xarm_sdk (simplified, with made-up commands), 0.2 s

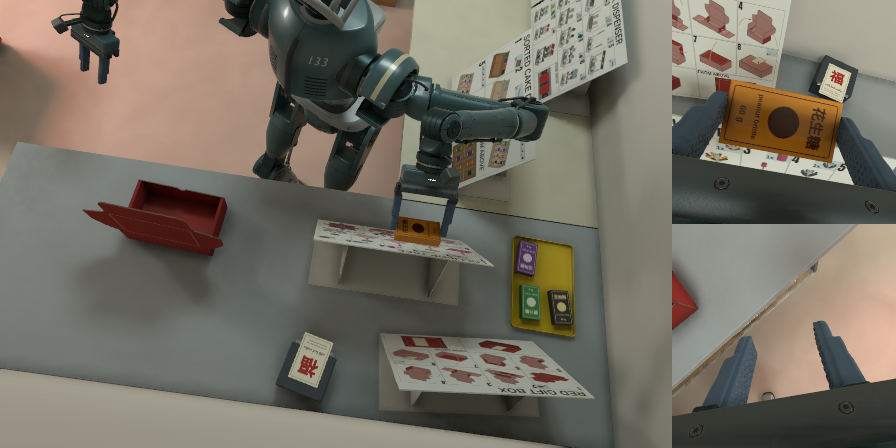R 407 -432 246, 50 0 -87, 0 -100 1, 50. L 301 462 389, 66 37 -65, 50 -87 1, 94. Base. Camera 725 473 1313, -33 -15 -93, -60 80 8
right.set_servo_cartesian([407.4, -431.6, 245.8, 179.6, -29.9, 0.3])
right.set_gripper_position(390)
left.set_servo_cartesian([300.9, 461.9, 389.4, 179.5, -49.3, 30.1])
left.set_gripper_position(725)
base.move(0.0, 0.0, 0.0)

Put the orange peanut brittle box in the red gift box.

right.set_servo_cartesian([407.7, -431.6, 246.1, 179.6, -30.0, 0.3])
left.set_servo_cartesian([325.9, 411.6, 386.4, 180.6, -48.3, 24.7])
left.set_gripper_position(615)
base.move(0.0, -0.2, 0.0)
